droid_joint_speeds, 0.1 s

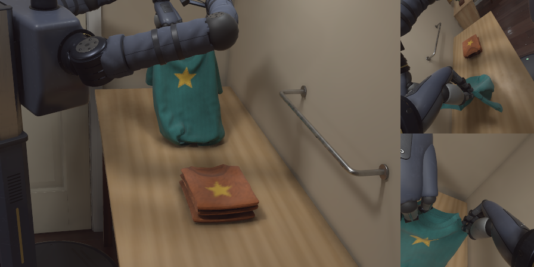R joints 115 43 -104 96 103 -49 10, 586 -103 312, 4 9 -100, 72 69 9, 0, tips 15 40 124, 22 51 126, 4 50 126, -12 47 121, -28 49 109. L joints 90 21 -66 96 104 -84 -23, 449 -30 312, 5 9 -100, 18 98 9, 0, tips 15 -37 125, 22 -50 126, 5 -51 126, -13 -47 121, -28 -49 110. Torso joints 662. Camera -617 -1355 864, 62 64 -46, 75 -66 7

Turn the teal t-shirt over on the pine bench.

[0.02, -0.04, 0.04, -0.04, 0.02, -0.04, 0.01, 1.00, 0.000, 0.000, 0.000, 0.000, 0.000, 0.000, 0.000, 0.000, 0.000, 0.000, 0.000, 0.000, 0.000, 0.000, 0.000, 0.05, -0.02, 0.03, -0.06, 0.03, -0.06, 0.00, 1.00, 0.000, 0.000, 0.000, 0.000, 0.000, 0.000, 0.000, 0.000, 0.000, 0.000, 0.000, 0.000, 0.000, 0.000, 0.000, -0.001]
